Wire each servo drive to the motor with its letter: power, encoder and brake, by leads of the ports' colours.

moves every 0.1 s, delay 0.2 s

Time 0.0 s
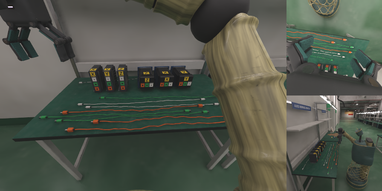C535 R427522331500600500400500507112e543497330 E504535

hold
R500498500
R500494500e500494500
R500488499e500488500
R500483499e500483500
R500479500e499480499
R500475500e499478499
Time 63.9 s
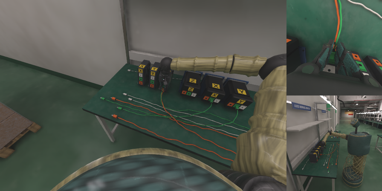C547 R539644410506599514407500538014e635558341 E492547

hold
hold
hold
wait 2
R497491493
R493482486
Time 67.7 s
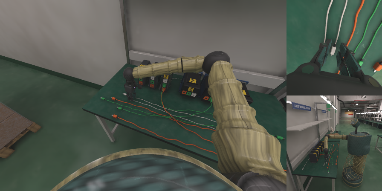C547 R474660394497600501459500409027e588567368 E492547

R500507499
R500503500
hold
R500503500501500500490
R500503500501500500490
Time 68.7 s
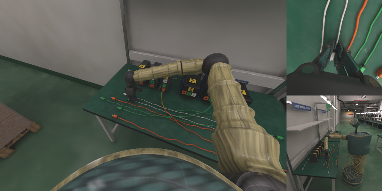C546 R475665394498600501459500409011e588570368 E492547

hold
R504491501
R508478501500502500500e511488496
R511464500500509500500e516484494
R513458499500518500500e516479493
R516459501500525500500e516477492
R519463501499529500500e520479490
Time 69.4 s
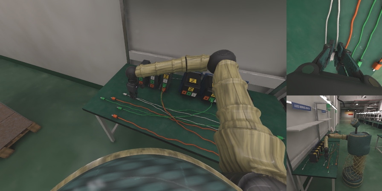C546 R479651394498600502446501416011e594562366 E492547

R525467501500530500500e523481488
R530472500500530499500e525485487
R534479501499531499500
R537484502499531500500
R539488501500530500500e531493482
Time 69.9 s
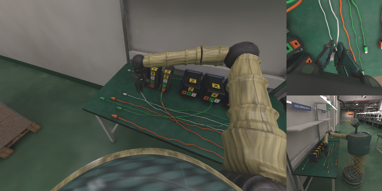C546 R494634395499600503409500459011e608552359 E492547

R540489501500530499500e533497481
R540491501500530499500e530497481
R540492502500530500500e530496479
R542494503500528500500e530498478
R543496505499523500500e528502479
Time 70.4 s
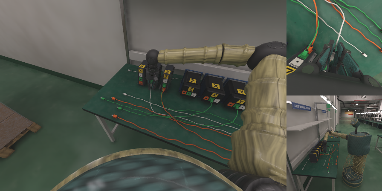C547 R517628396500600503401500516011e626550347 E492547

R539503511499514499500e523505483
R532511516500505499500e515507489
R519515516e507508496
R509513514
R504508510
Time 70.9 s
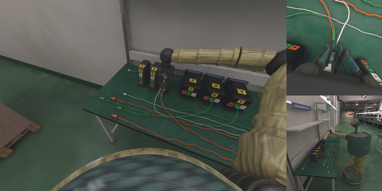C547 R536632402501600502408500539011e636552339 E492547

R502502507
R501500504
R501500503
hold
hold
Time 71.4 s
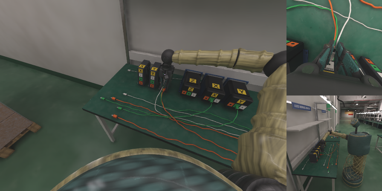C547 R537634406502600502408501538011e636553340 E492547

R499499500
hold
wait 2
R500499500
R501499502
R501499504
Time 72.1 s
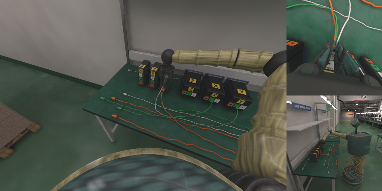C547 R537634406502600502408501538011e636553340 E492547

R501500505
R501500505
R502500504
R502499504
R502499505
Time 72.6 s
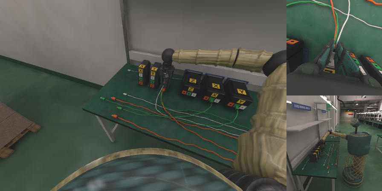C547 R538634409502600502408501538011e635553341 E492547

R502499506
R502500507
R503499508
R503499510
R504500510e501503500
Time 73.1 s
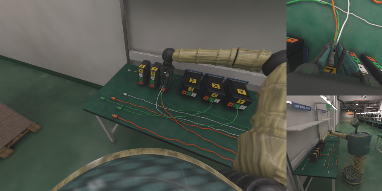C546 R539634411501600501408501538011e635553342 E492547

R504500510
R505500513
R500501502500500500500
R500501501502500500500
hold
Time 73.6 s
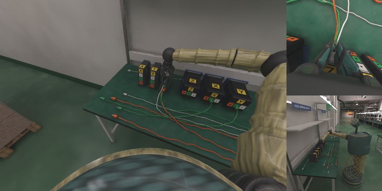C546 R540634412501600500407501538012e635554342 E492547

R500500502
R500500502
hold
hold
R500499501501501499500
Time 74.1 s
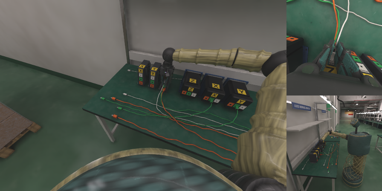C546 R539634411501600501407500538011e635554341 E492547

R499499500
R499499499
R499499499501500500500
hold
hold
R499499499500500500510
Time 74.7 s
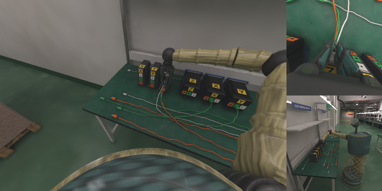C547 R539634411501600502408501538011e635553341 E492547

hold
R500499500
hold
hold
hold
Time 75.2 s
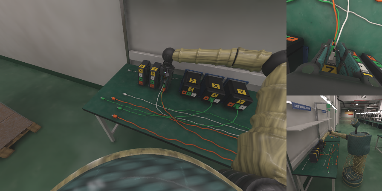C547 R539634411501600502408501538022e635553341 E492547

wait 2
R496491493
R492482486500500500538
R482476481501499500500e497491500
R470475480501497500500e490491506
R456482484500490500500e476488516
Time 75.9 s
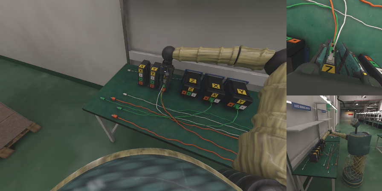C546 R535627406501600503407500538045e635550340 E492547

R445490490501482499500e465490524
R440497495502477499500e459494527
R438501497502474500500e457497527
R438502498502473501500e455499526
R438502499502472501500e454501524
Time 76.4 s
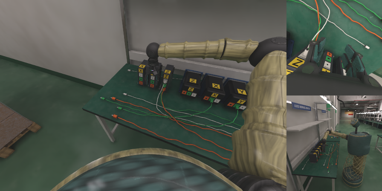C547 R506622401501600506400501504060e616546353 E492547

R438502499502472501500e453502522
R438503498503473501500e453504520
R438503499503473502500e453506518
R438505499502473502500e453508516
R441513499502473502500e456512514
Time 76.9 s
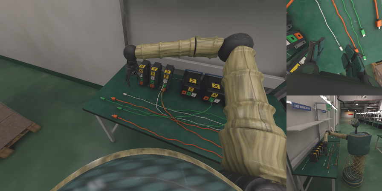C546 R472624400496600509412501453060e590547365 E492547

R445522499502473502500e457519513
R452533499502473503500e463526511
R459542499502474503500e468530509
R467546500502478503500e474533507
R475544500501483502500e478531505
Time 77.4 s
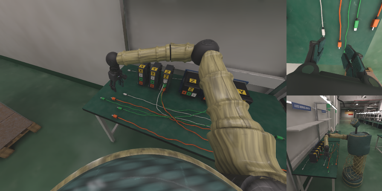C547 R443638399489599507446500416060e566558372 E492547

R483534500501490501500
R490522500501496501500
R496510500
R499504500
hold
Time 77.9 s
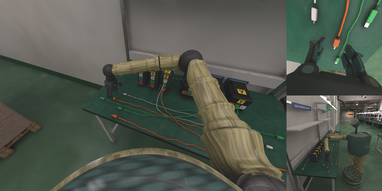C546 R435653399486599506462500408060e558568373 E492547

hold
hold
R506504496499500500465
R512509493
R513513492e514508499
R510515493e510510500
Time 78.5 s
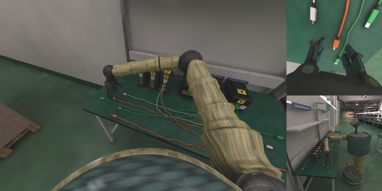C546 R436655398486599506462500408048e560569373 E492547

R506517496e505508500
R503515498e502505500
R502513498e501508500
R501506500
R500504500500500500490
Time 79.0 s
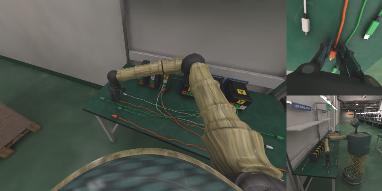C546 R440664395485599506462500408025e563573373 E492547

R500504500500500500490
R500504500500500500490
hold
hold
hold
